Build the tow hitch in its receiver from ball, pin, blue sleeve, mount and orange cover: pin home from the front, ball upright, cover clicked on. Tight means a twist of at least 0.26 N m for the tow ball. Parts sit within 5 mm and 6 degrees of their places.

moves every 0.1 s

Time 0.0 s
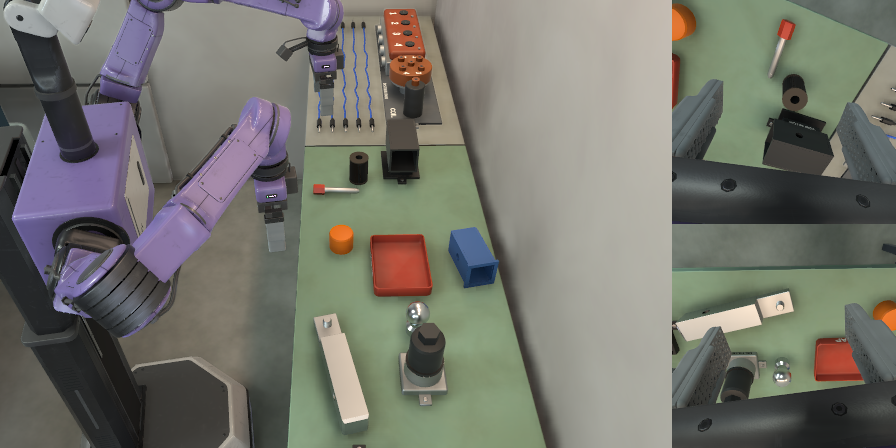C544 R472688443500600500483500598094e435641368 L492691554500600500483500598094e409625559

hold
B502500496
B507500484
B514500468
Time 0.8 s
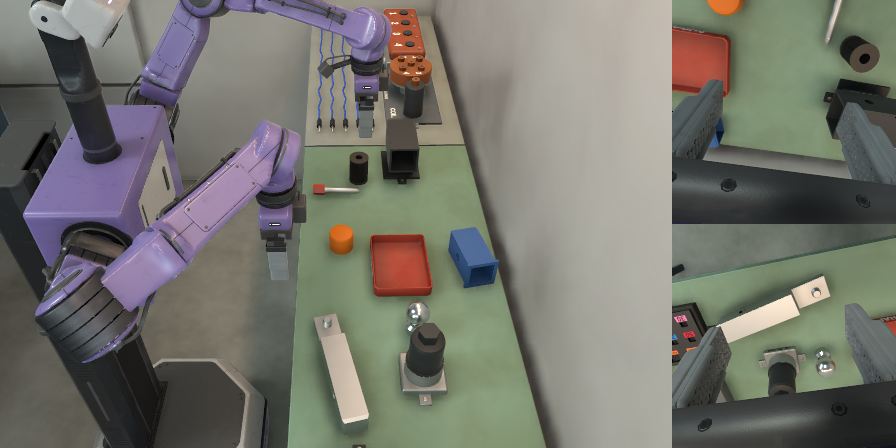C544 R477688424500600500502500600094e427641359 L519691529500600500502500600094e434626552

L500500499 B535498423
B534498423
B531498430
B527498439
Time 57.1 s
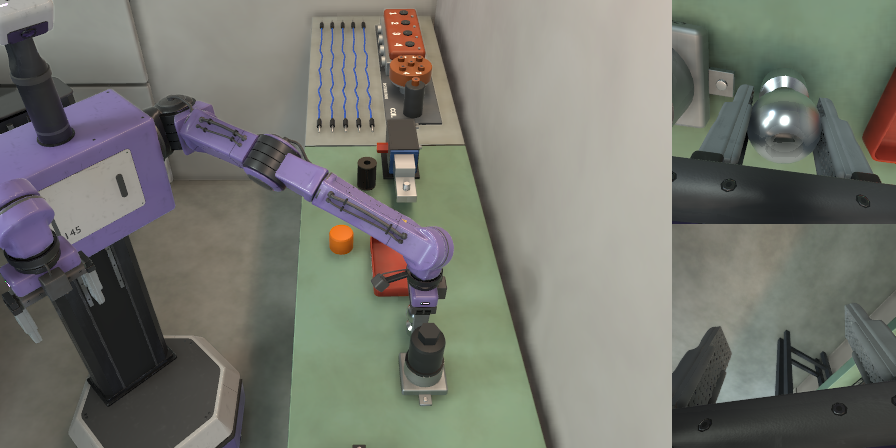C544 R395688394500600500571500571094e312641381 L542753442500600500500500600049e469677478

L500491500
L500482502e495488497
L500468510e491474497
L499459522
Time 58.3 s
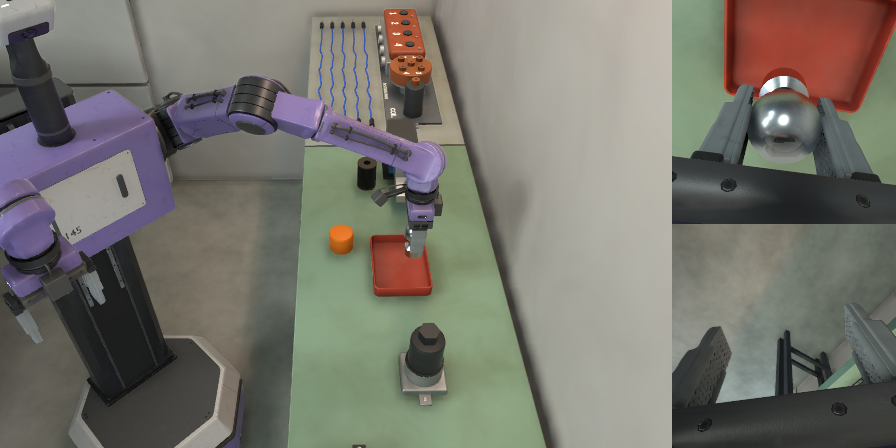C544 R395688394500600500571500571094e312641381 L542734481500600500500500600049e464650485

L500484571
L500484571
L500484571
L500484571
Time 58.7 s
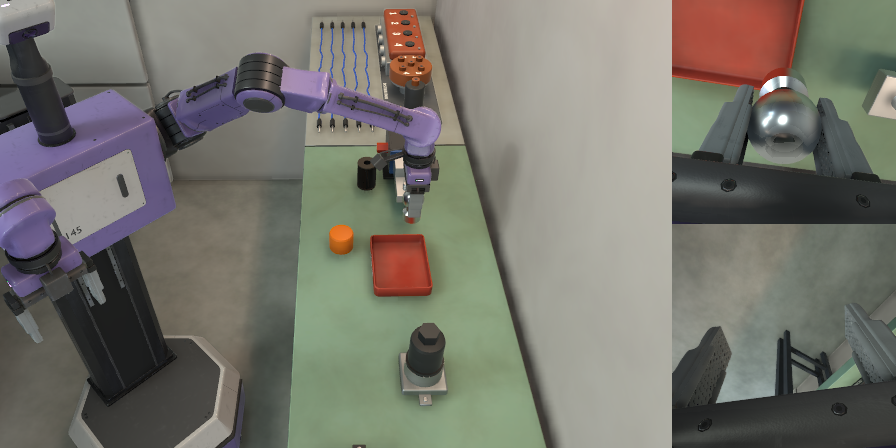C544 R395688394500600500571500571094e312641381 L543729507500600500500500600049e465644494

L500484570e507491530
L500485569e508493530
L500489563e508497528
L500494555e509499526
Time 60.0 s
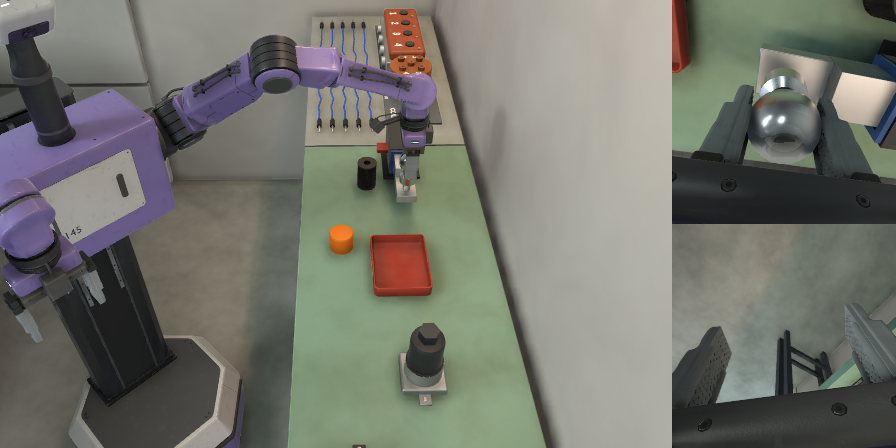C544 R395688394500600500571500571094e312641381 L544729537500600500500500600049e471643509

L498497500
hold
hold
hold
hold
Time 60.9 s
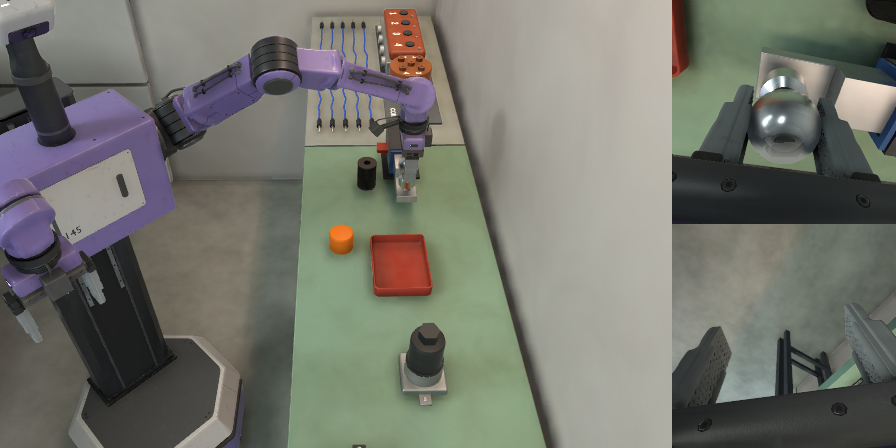C544 R395688394500600500571500571094e312641381 L543732537500600500500500600049e471643509

L499508500
L499507499
L499504500
hold
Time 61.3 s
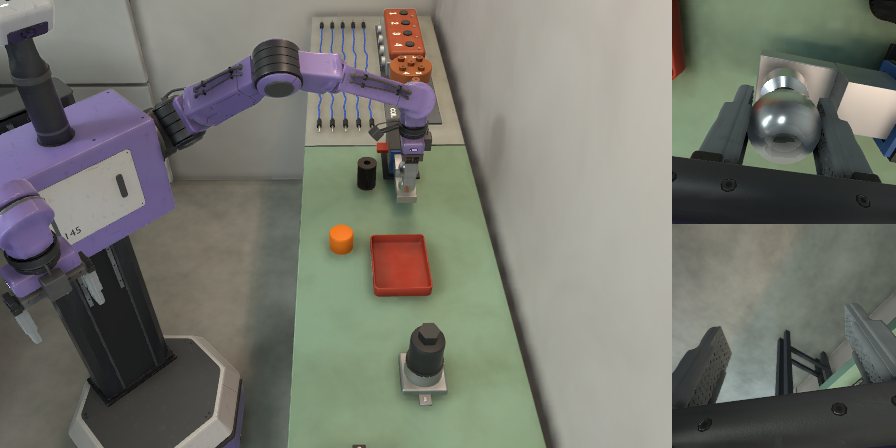C544 R395688394500600500571500571094e312641381 L543734537500600501500499600049e472644509

hold
hold
L499502501498522500500
L499502501498543500500e500496511
L499502501498562500500
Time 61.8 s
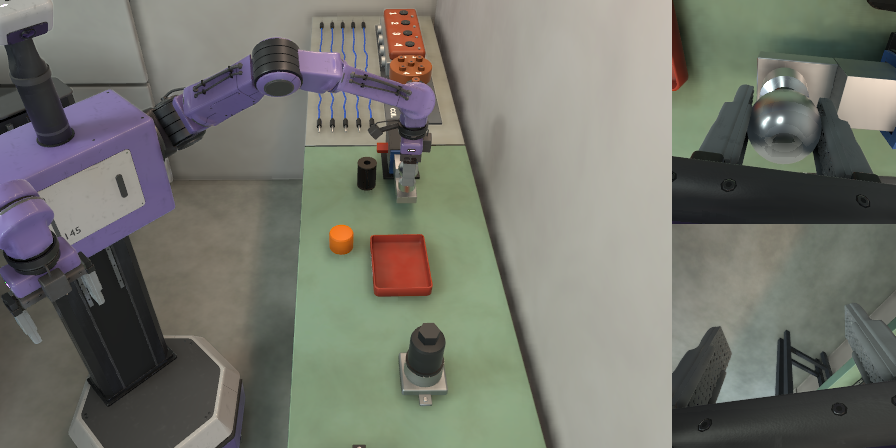C544 R395688394500600500571500571094e312641381 L543734537500600501518499598049e472644510

L499502501498568500500
L499502501499569500500
L499502501499569501500
L499502502499569501500e499495523
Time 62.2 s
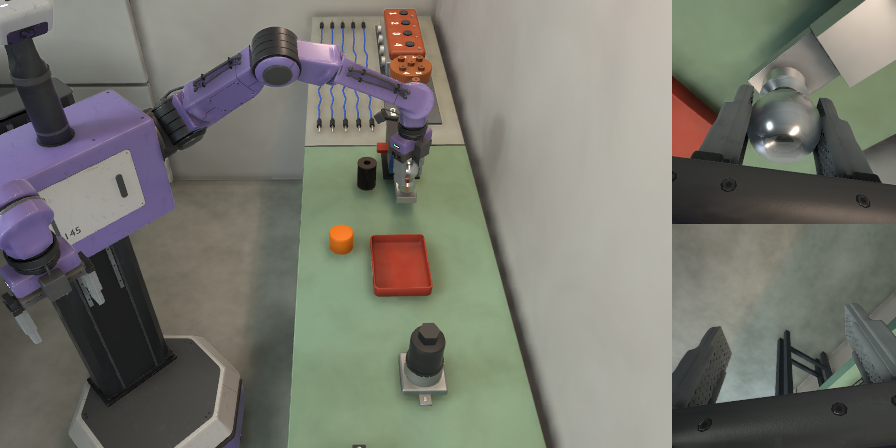C544 R395688394500600500571500571094e312641381 L543734536501600501581499558049e471641516

L500501502499570501500
L500501502499570500500
L500501502499570500500
L500502502499570499500
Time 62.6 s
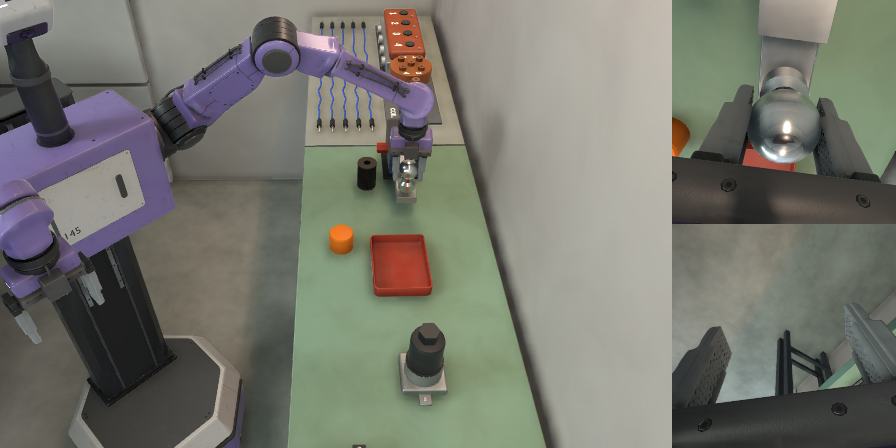C544 R395688394500600500571500571094e312641381 L543734536500600500600500494049e470640523

L500502502499570499500e497498526
L500502502499570499500
L501502502499569499500
L501502502498569498500
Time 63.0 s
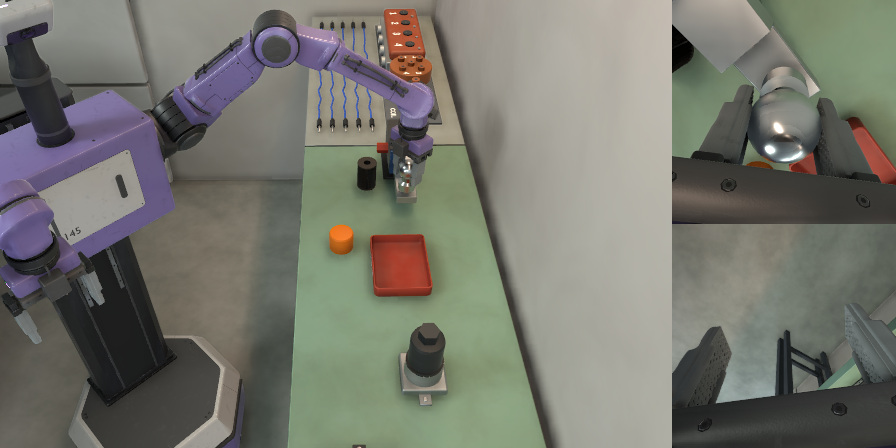C544 R395688394500600500571500571094e312641381 L543734536499600501558502419049e470640531

L501502501498567499500
L501502501498558499500
L501504501497545499512
L501504501497529499500
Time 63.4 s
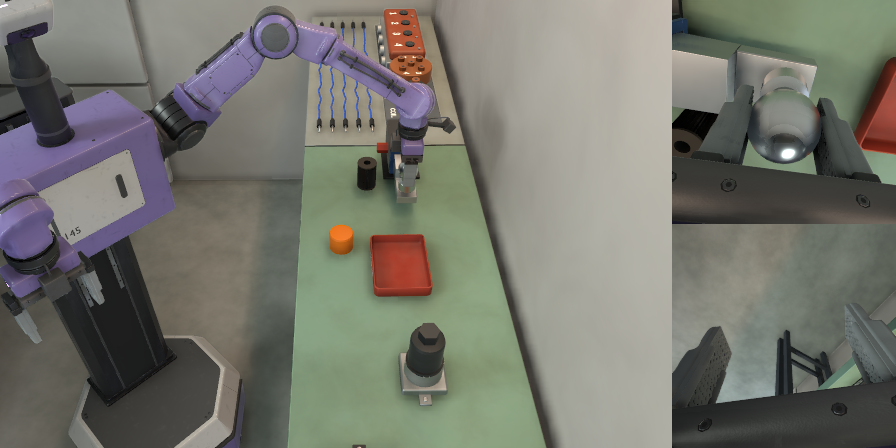C544 R395688394500600500571500571094e312641381 L543735537500600502494502400061e469641540

L500503500497517499500
hold
L499499499
hold
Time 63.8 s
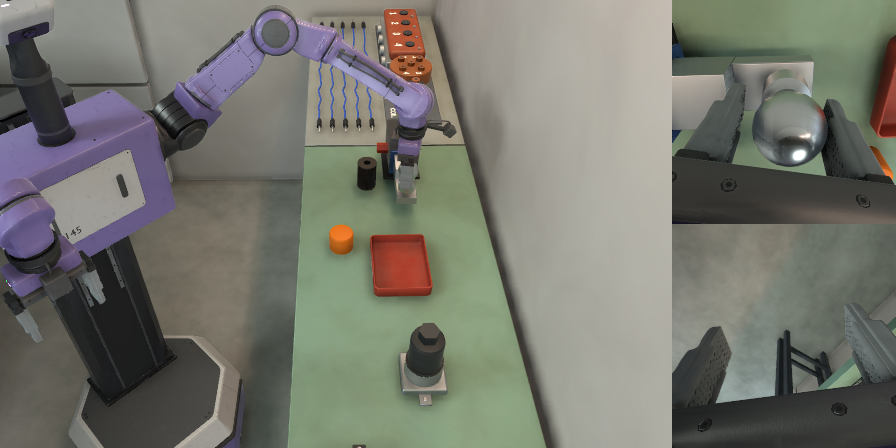C544 R395688394500600500570500571094e312641381 L543735537501600499479500402061e468641543

hold
hold
hold
hold
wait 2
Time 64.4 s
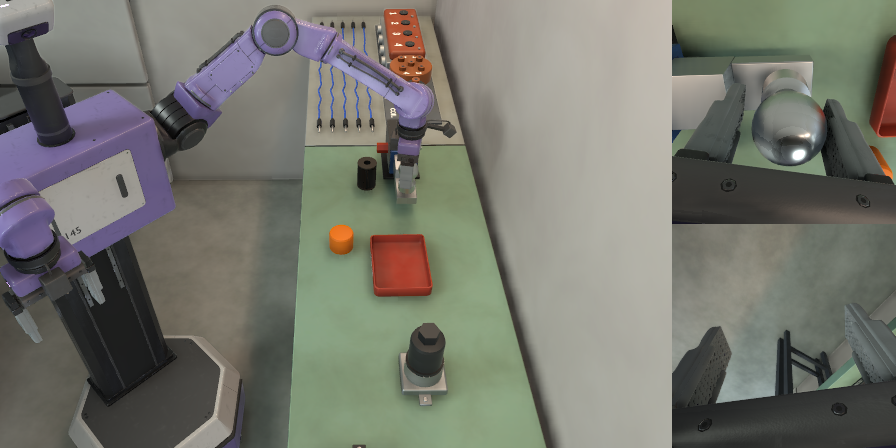C544 R395688394500600500571500571094e312641381 L543735537501600499480499402061e468641543

hold
L501501500
hold
hold
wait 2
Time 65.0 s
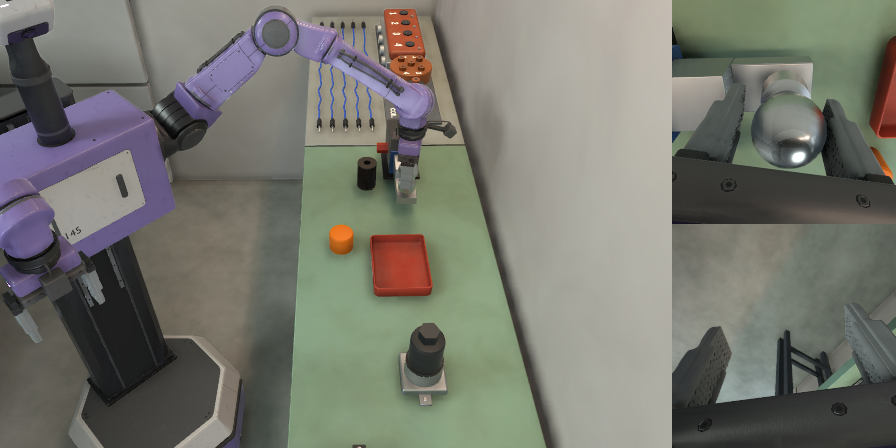C544 R395688394500600500571500571094e312641381 L543736537501600499480499402061e469642543

L500499500501478501500e502496486
L500499500501456501500
L500499500501437500500
L500500499500431500500
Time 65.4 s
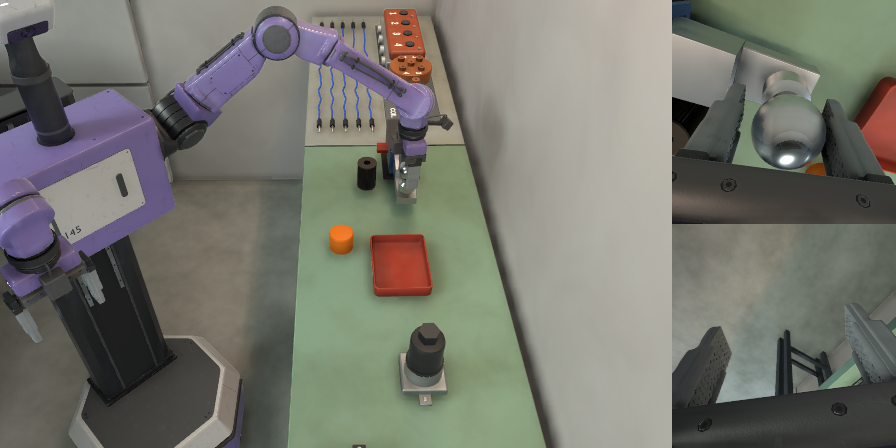C544 R395688394500600500571500571094e312641381 L543736537500600500526500404061e469640538

L500499499500430499500e502497469
L500499500500430500500
L500499501501431500500
L500500500500431500500
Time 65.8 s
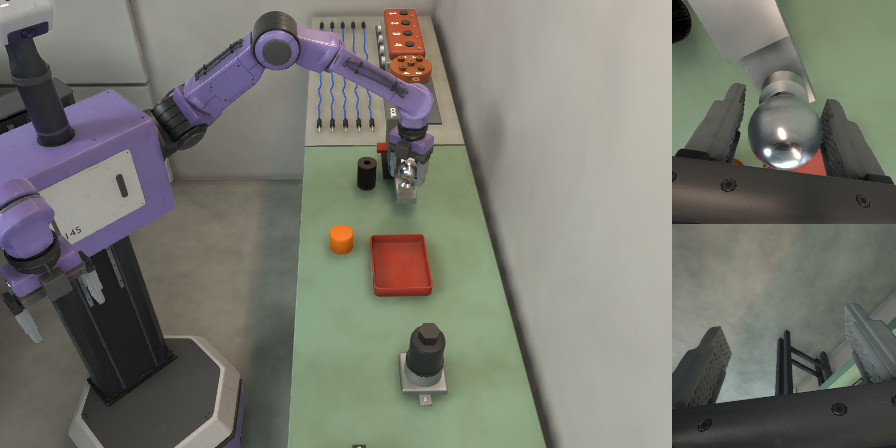C544 R395688394500600500571500571094e312641381 L543735537500600500582500443061e470640528

L500500500500430500500
L500500499500430499500e503505472
L500499500501430500500
L500499500501431500500
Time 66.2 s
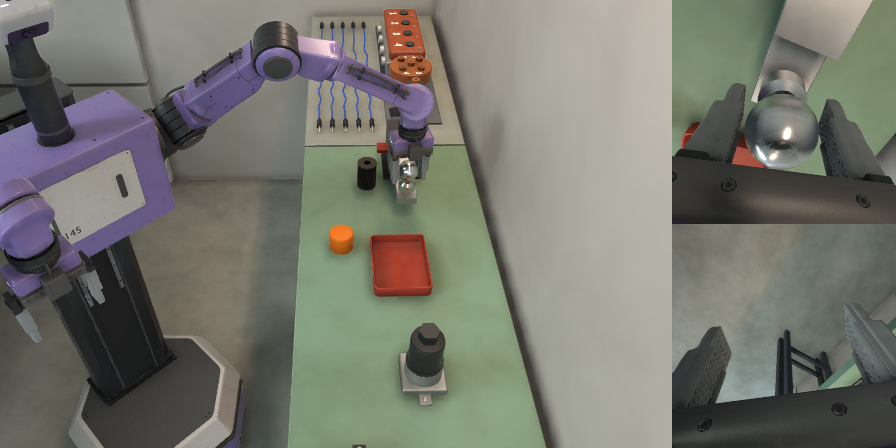C544 R395688394500600500571500571094e312641381 L543735537500600501596500529061e471641519

L500499500501430499500
L500500500500430499500
L500500500500430499500e503508479
L500500500500430499500
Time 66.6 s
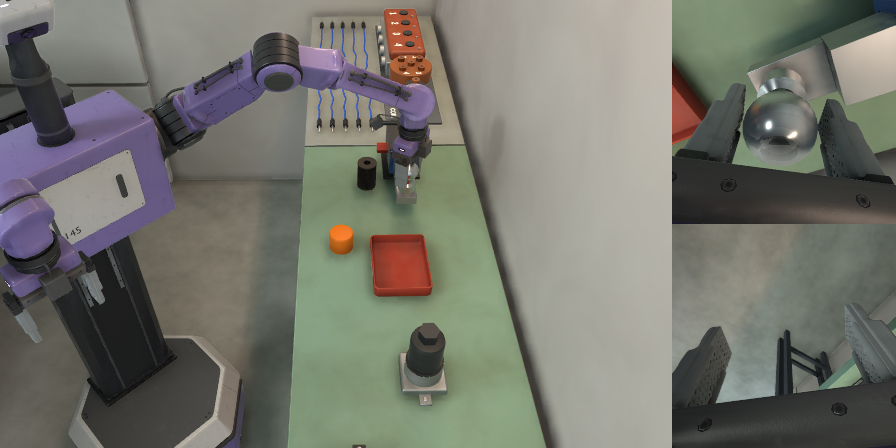C544 R395688394500600500571500571094e312641381 L543735537500600501546499589061e472643512

L500500499500431499500
L500500500501430499500
L500499500501430499500e502510485
L500499500501430499500
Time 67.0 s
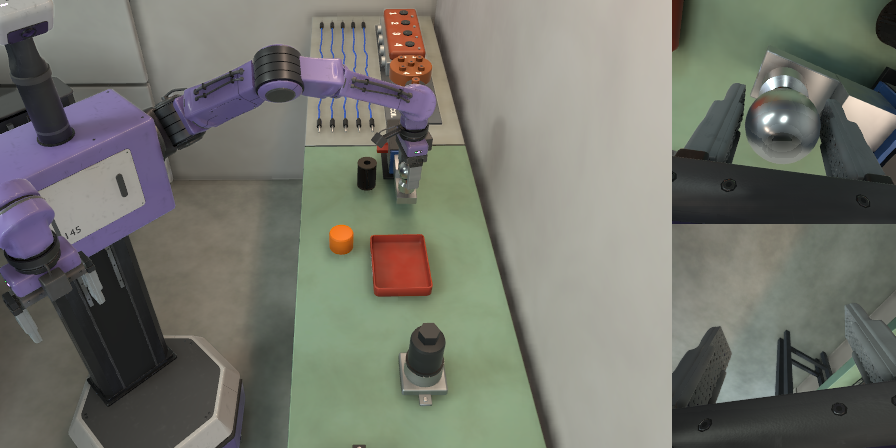C544 R395688394500600500571500571094e312641381 L543735537500600502469498595061e472646507

L500500500500430498500
L500500499500430498500e501509487
L500500500500430498500
L500499500501430498500
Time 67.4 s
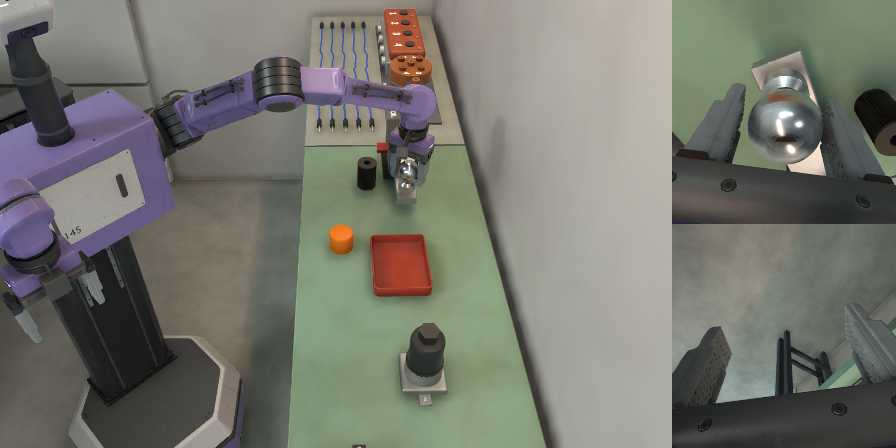C544 R395688394500600500571500571094e312641381 L543735536500600502410499544061e473649502

L500499500501431498500
L500500500501430498500e501509490
L500500500500430498500
L501499500500430498500
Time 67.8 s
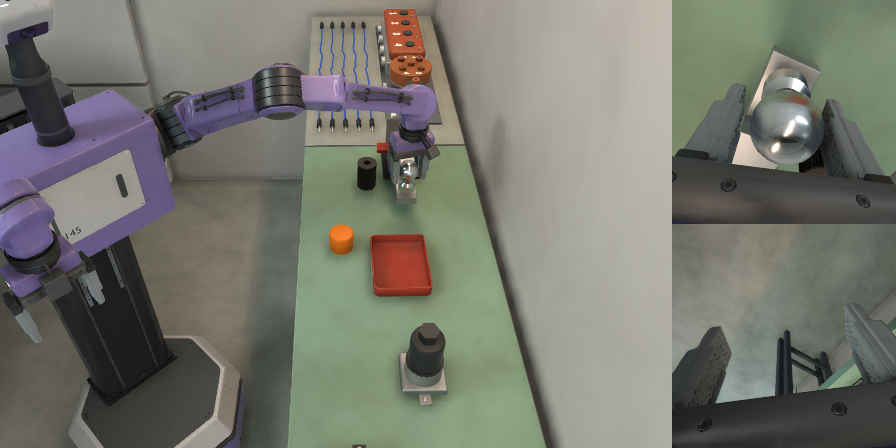C544 R395688394500600500571500571094e312641381 L543735537500600503403501476061e473652499

L500499500500430498500e500507492
L500499500501432498500
L500500500501443498500
L500500499501456498485
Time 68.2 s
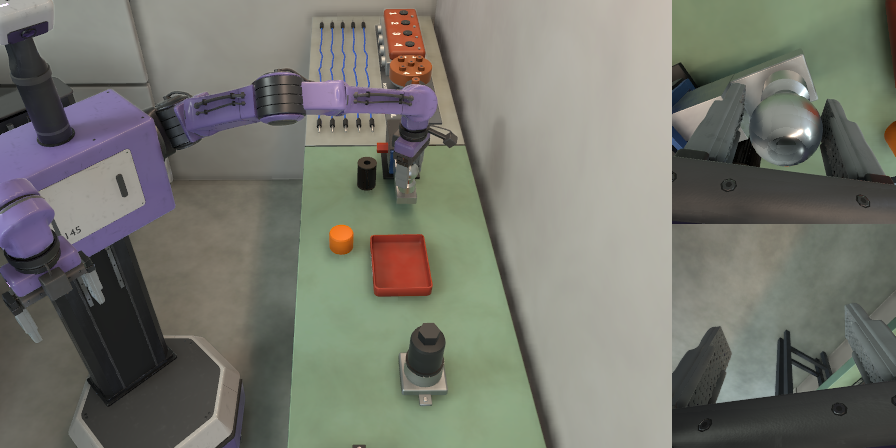C544 R395688394500600500571500571094e312641381 L544735536500600504452503412060e473654497

L500500500500472499500
L500500501500487499500
L500500501500515500500e500501499
L500500500500541501500
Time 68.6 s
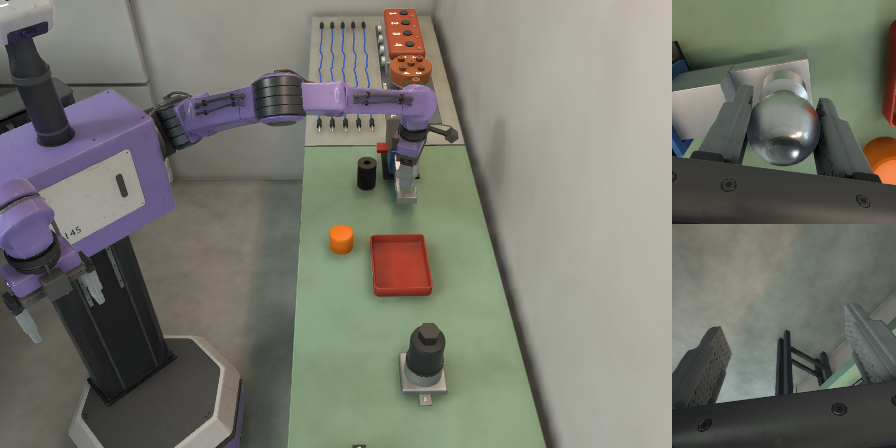C544 R395688394500600500571500571094e312641381 L544735536500600504460503408050e473654497

L500500500500561502500
L500500501500568503500e499494505
L500500501500570503500
L500500501500570503500
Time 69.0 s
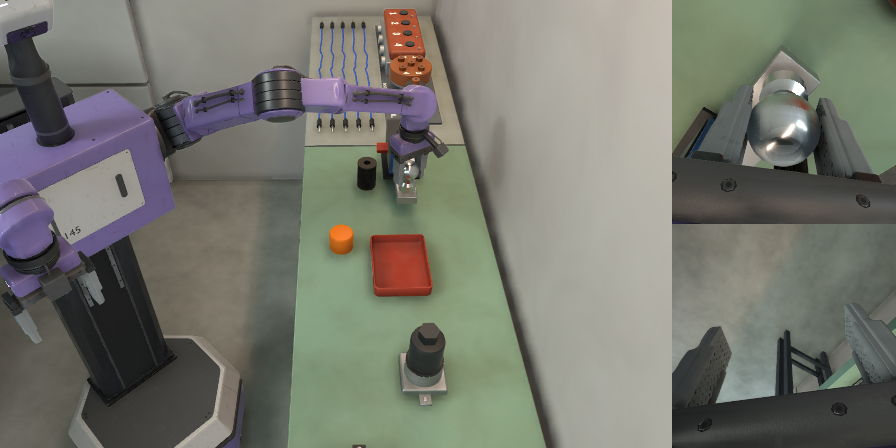C544 R395688394500600500571500571094e312641381 L543735536500600504408501461050e473652498

L500500501500570503500e499494507
L500500501500570503500
L501500501500570503500
L501500501500570503500e500493509
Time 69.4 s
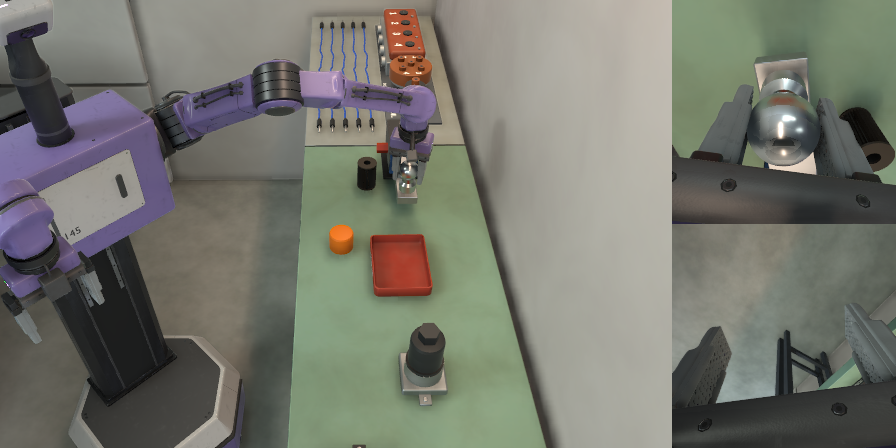C544 R395688394500600500571500571094e312641381 L543735536500600504404499529050e472650500

L501500501500570503500
L501500501500570503500
L501500501500570503500e500493512
L501500501500570503500
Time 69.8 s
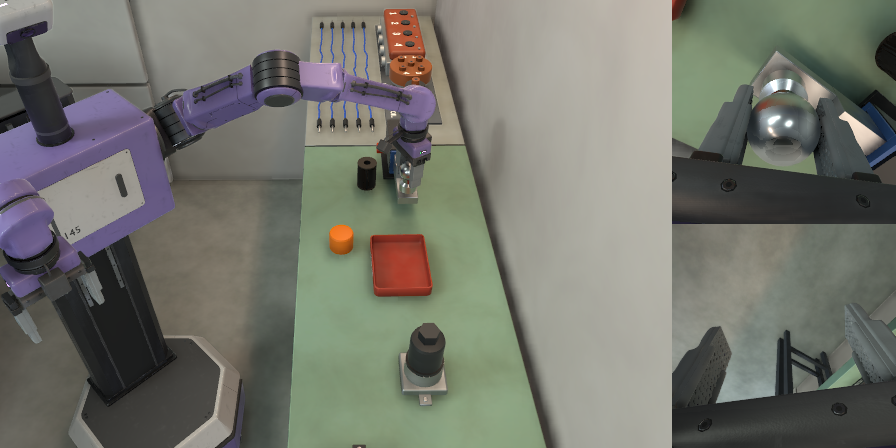C544 R395688394500600500571500571094e312641381 L543735536500600504463497593050e472647504

L501500501500570503500
L501500501500570503500
L501500501500570503500e499493515
L501500500500570503500
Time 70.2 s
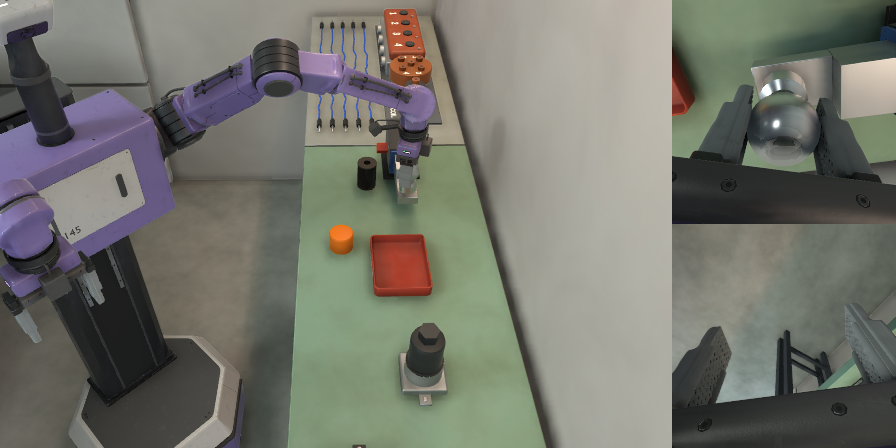C544 R395688394500600500571500571094e312641381 L543735537500600504541497591050e472644509

L501500500500570503500
L501500499500570503500
L501500499500570503500
L500500499500570503500e498494520
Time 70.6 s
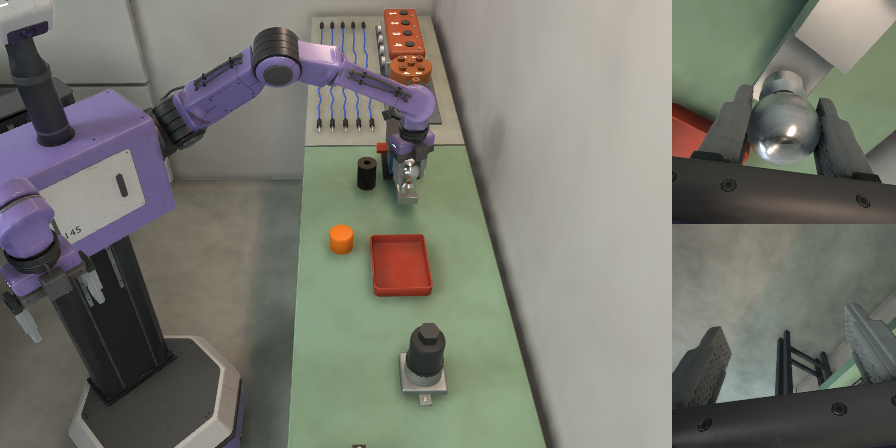C544 R395688394500600500571500571094e312641381 L544735537500600504594499535050e471642515

L500500499499570503500
L500500499499570503500
L499500498499570503500
L499500498500570503500e498497524
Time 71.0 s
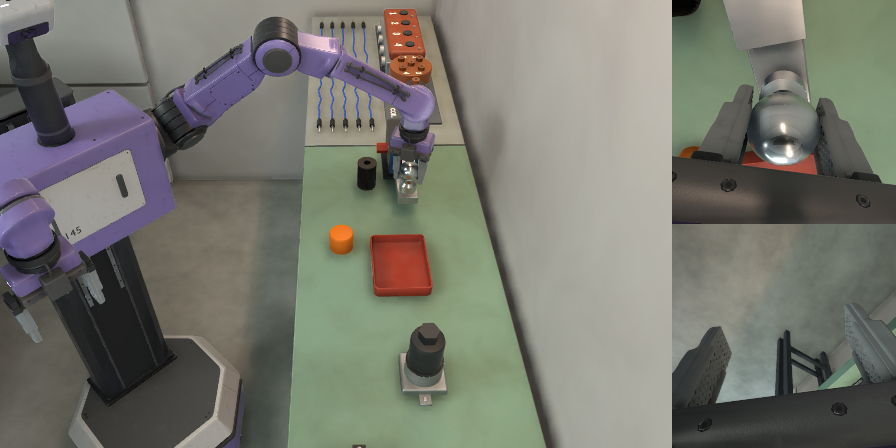C544 R395688394500600500571500571094e312641381 L544735537500600504590501457050e471640523

L499500498500570503500
L499500499500570504500
L498500499500570504500
L498500499500568504500e499502527
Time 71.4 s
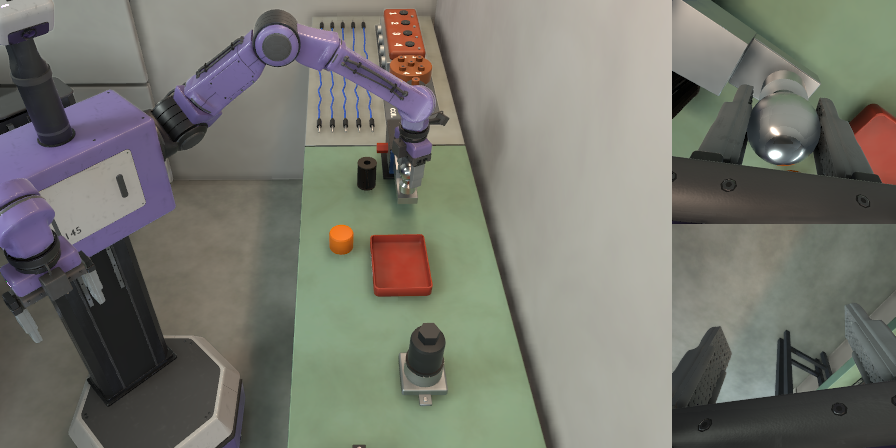C544 R395688394500600500571500571094e312641381 L544735537500600504532504405050e470640532

L498500499500558503500
L498500500500544502512
L499500500500528502500
L499500500500516501500
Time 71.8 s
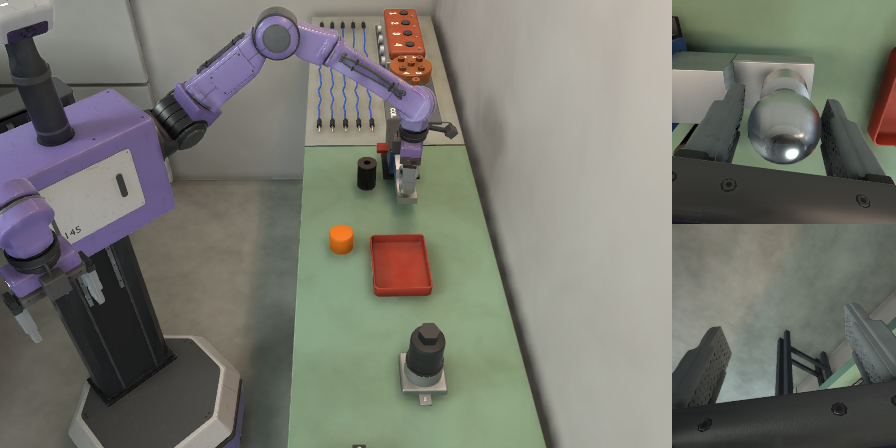C544 R395688394500600500571500571094e312641381 L544735536500600504483504401062e470641538

hold
hold
hold
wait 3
L500500500500478499500
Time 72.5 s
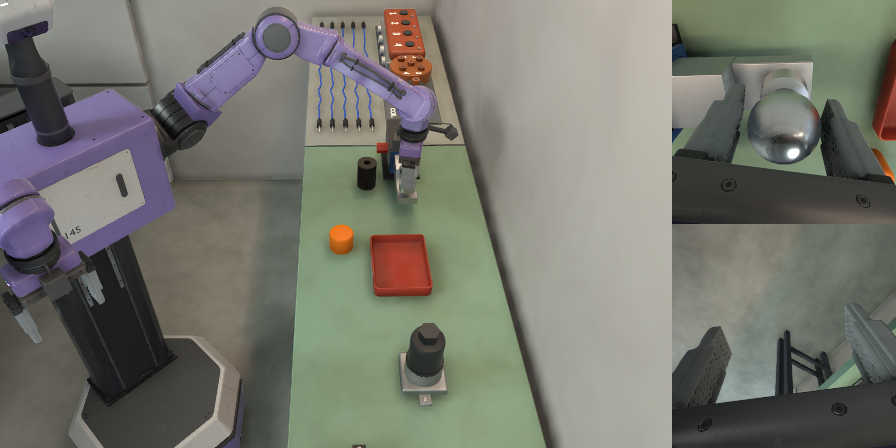C544 R395688394500600500571500571094e312641381 L544735536500600504480504402062e470641539

L500500500500456498500
L500500500500437498500
L500500500500431497500e502498469
L500499499500430497500
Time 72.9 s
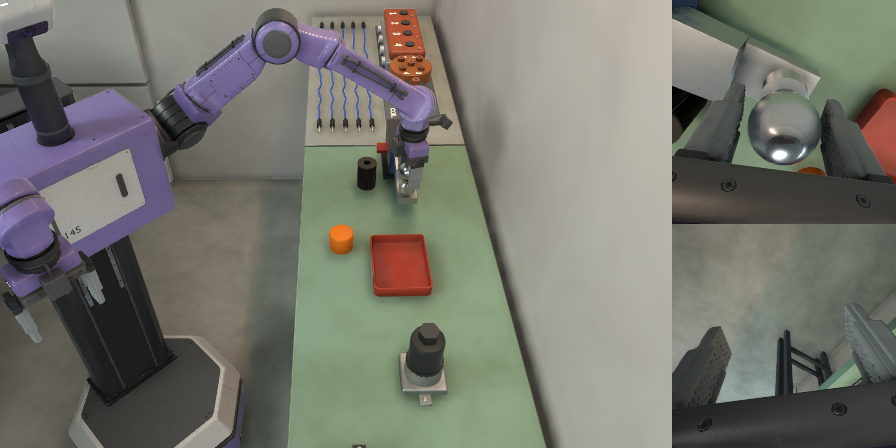C544 R395688394500600500571500571094e312641381 L544735536500600504536504407062e470640532

L500500500500430497500
L500499500500431498500
L500500501500431498500
L500500500500430498500
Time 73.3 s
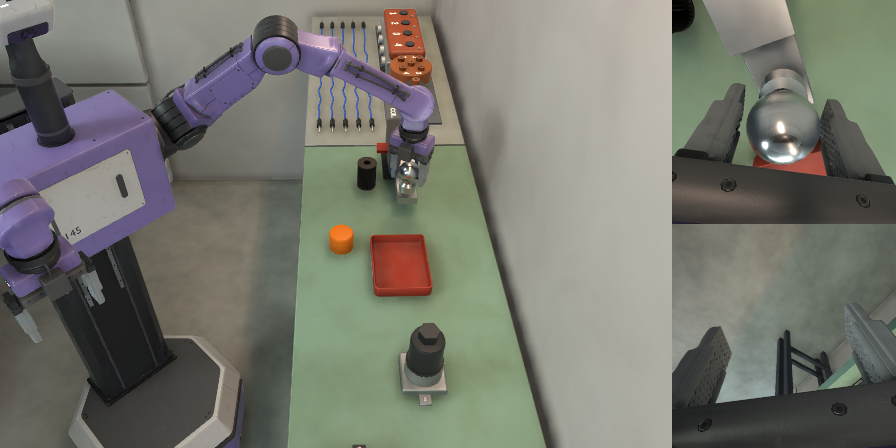C544 R395688394500600500571500571094e312641381 L544735536500600504587502452062e471640523

L500500500500430497500e503505473
L500500500500430497500
L500500500500430497500
L500500499500430498500
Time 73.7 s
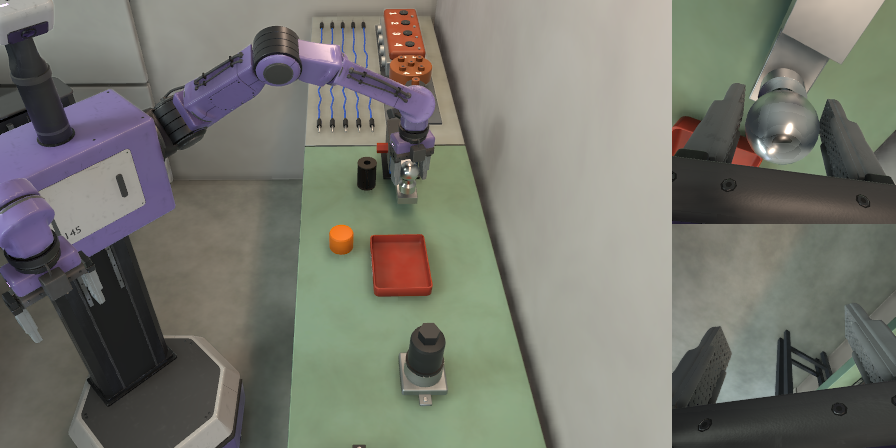C544 R395688394500600500571500571094e312641381 L544735536500600504592498538062e471642515

L500500500500430498500
L500500500500431498500e502509480
L500500500500431498500
L499500500500431498500
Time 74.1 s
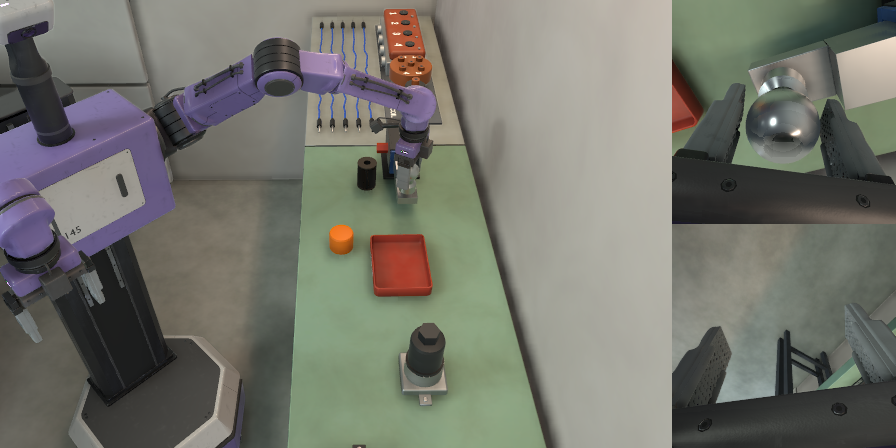C544 R395688394500600500571500571094e312641381 L544736536500600504537497593062e472645509

L500500500500430497500
L500500500500430497500e501509485
L500500500500430497500
L500500500500430498500
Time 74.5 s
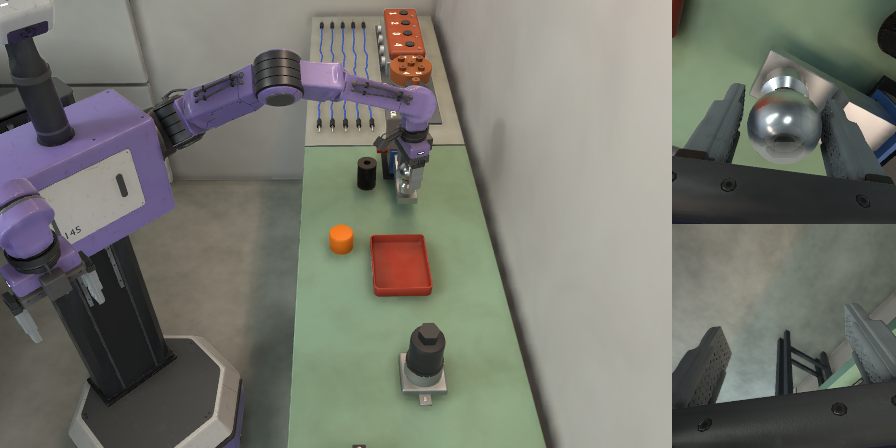C544 R395688394500600500571500571094e312641381 L544736536500600504460497591062e472648504

L500500500500430498500
L500500500500430498500e501509489
L500500500500430497500
L500500500500430497500
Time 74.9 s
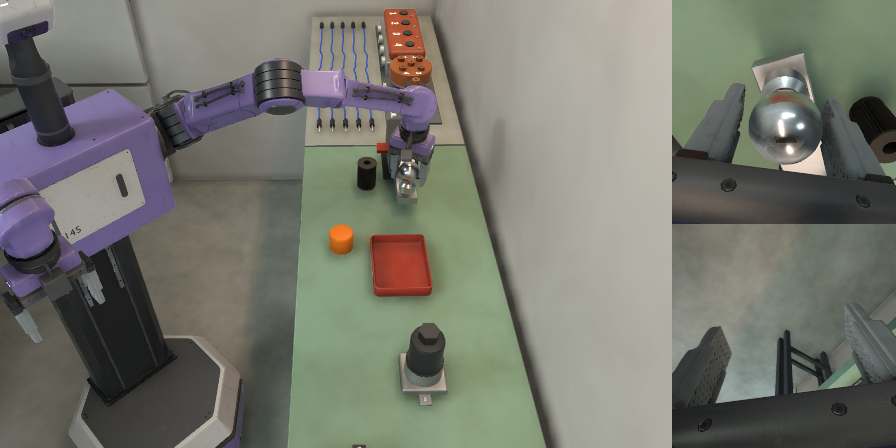C544 R395688394500600500571500571094e312641381 L544736536500600504406498535062e473650501

L500500500500430497500e501508492
L500500500500430498500
L500500500500430498500
L500500500500430497500e501507493
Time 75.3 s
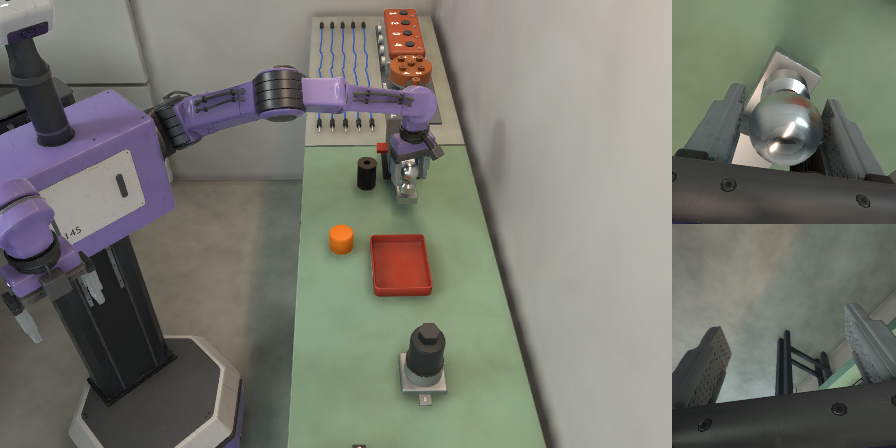C544 R395688394500600500571500571094e312641381 L544736536500600504410501457062e473653499

L499500501500432497500
L499500501500443498500
L500499500500456498484
L500499500500472499500
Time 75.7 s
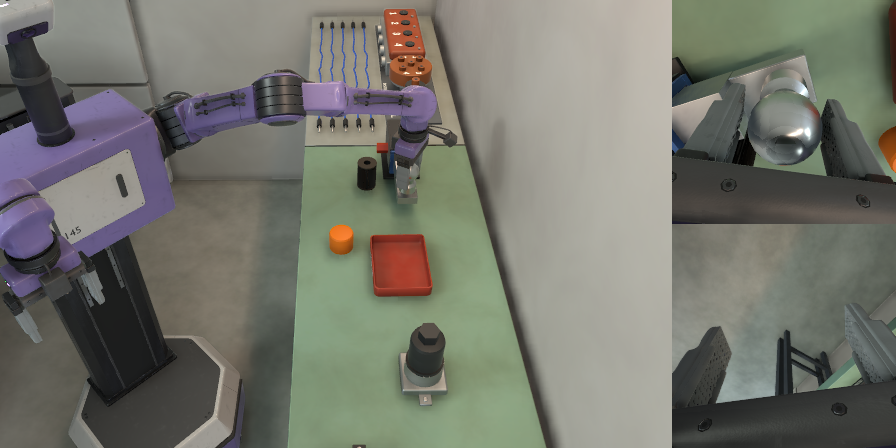C544 R395688394500600500571500571094e312641381 L544736536500600503452503412062e473654497

L500500500500487500500
L500500500500515501500e500501499
L500500500500541501500
L500500500500561502500
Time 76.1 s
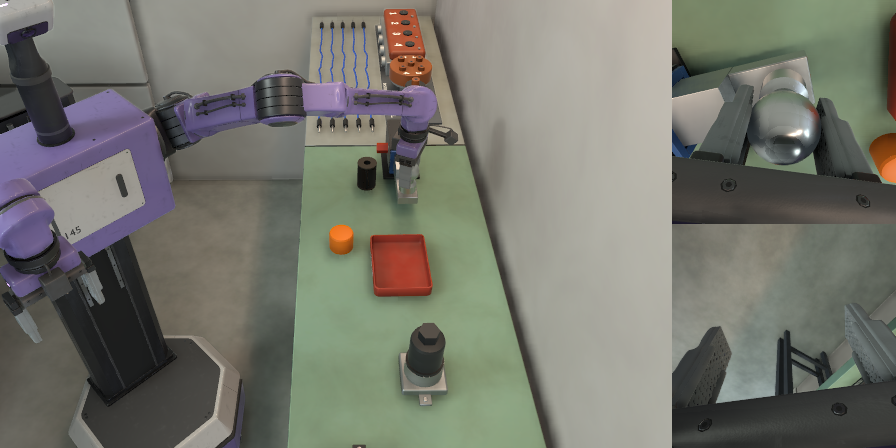C544 R395688394500600500571500571094e312641381 L544736536500600503453503412049e473654497

L500500500500568502500e499495504
L500500500500570502500
L500500500500570502500
L500500500500570502500e499494506
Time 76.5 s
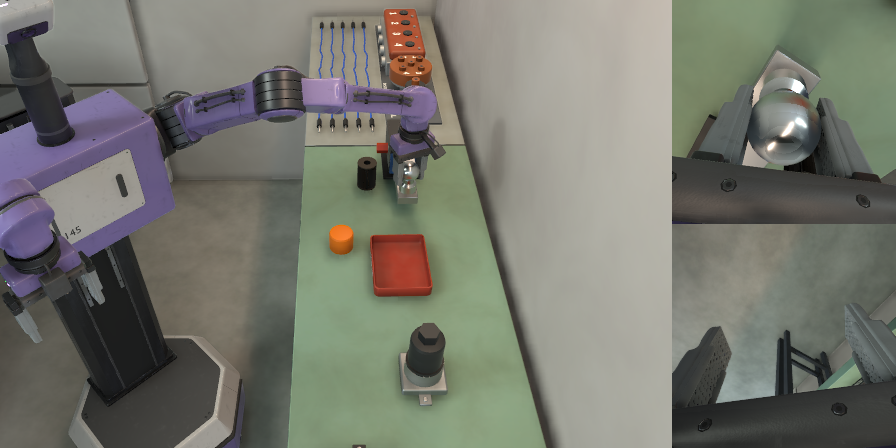C544 R395688394500600500571500571094e312641381 L544736536500600503405501470049e473652499

L500500500500570502500
L500500500500570502500
L500500500500570502500e499493508
L500500500500570502500
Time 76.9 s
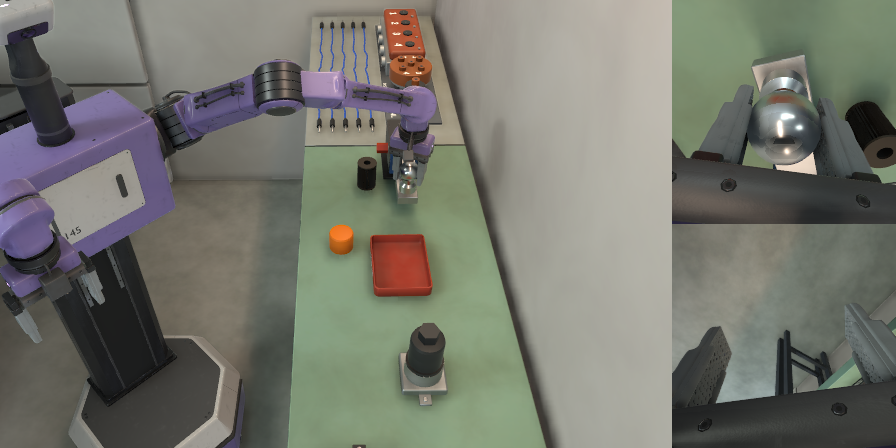C544 R395688394500600500571500571094e312641381 L544736536500600504412498547049e473650501

L500500500500570503500
L500500500500570503500e499492511
L500500500500570503500
L500500500500570503500
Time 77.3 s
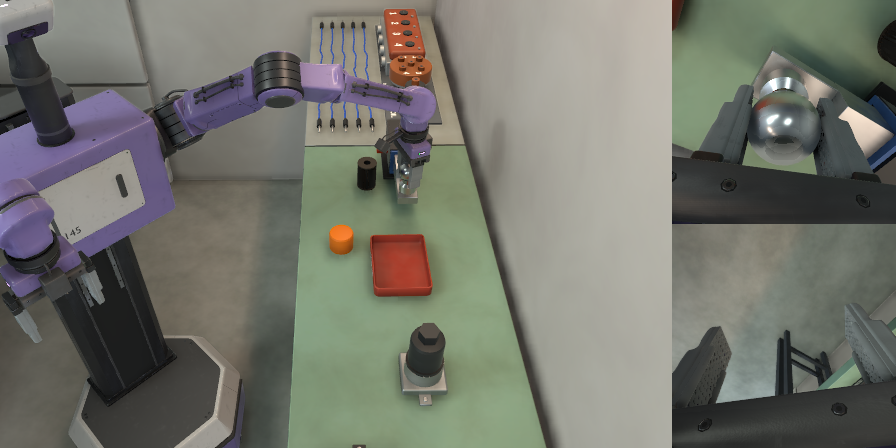C544 R395688394500600500571500571094e312641381 L544736536500600504463497593049e472647505

L500500500500570503500e499492514
L500500500500570503500
L500500500500570503500
L500500500500570502500e499492516
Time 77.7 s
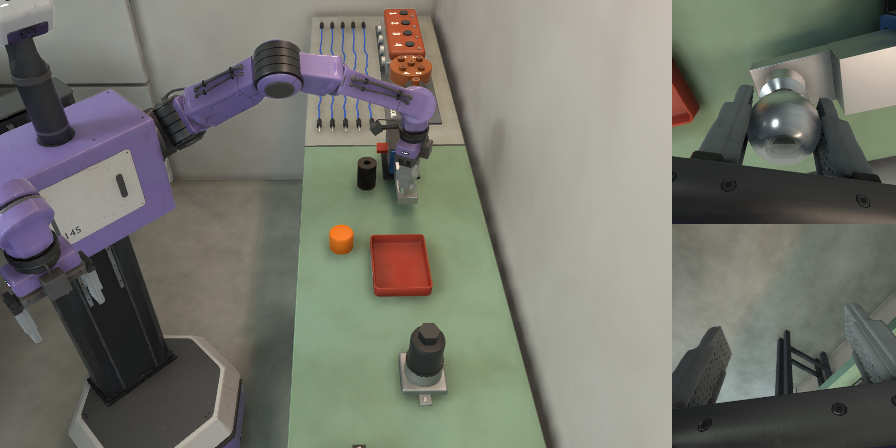C544 R395688394500600500571500571094e312641381 L544736536500600504541497591049e472645510

L500500500500570502500
L500500500500570502500
L500500500500570503500
L500500500500570503500e498494521
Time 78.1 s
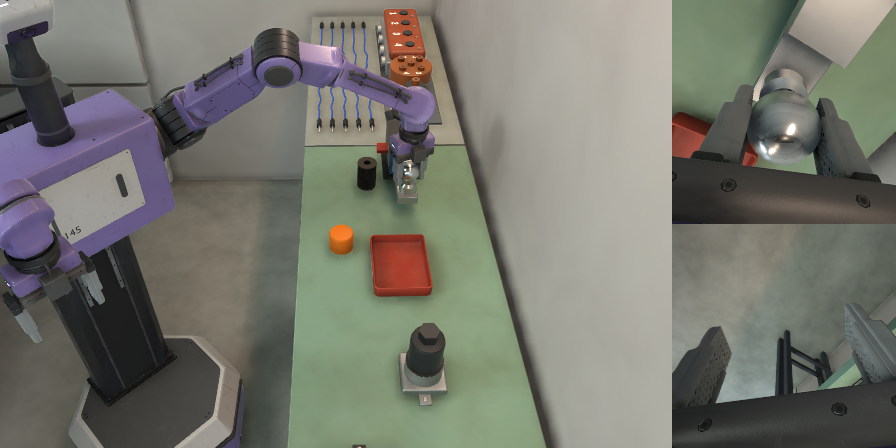C544 R395688394500600500571500571094e312641381 L544736536500600504597499525049e471642516

L500500500499570503500
L500500500499570503500
L500500499499570503500
L500500500500570503500e498498524
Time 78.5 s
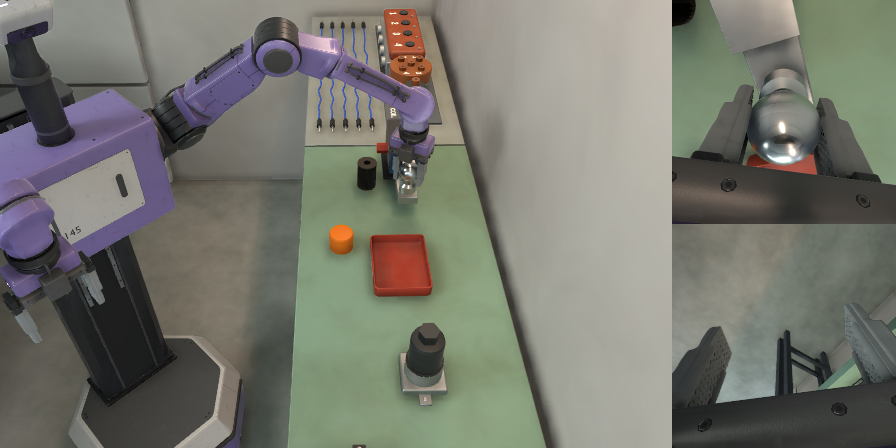C544 R395688394500600500571500571094e312641381 L544736536500600504586502448049e471640524

L500500500500570503500
L500500500500570503500
L500500500500568502500
L500500500500557502500
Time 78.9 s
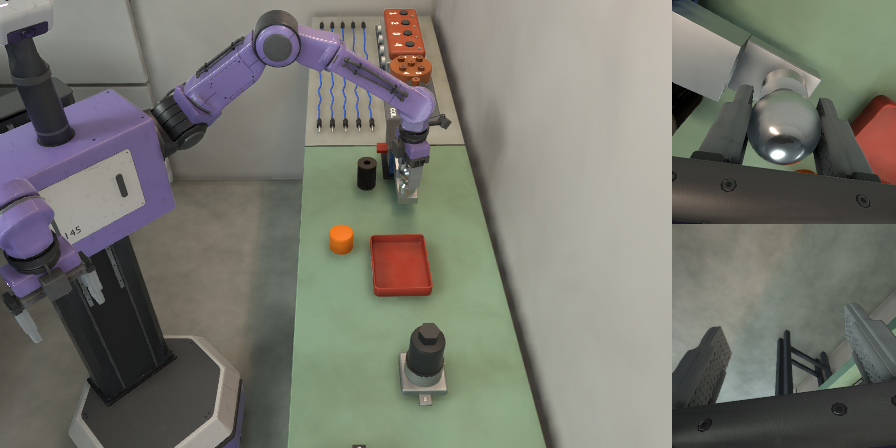C544 R395688394500600500571500571094e312641381 L544736536500600504523503403049e470640533

L500500500500544501512
L500500500500528501500
L500500500500516501500
hold
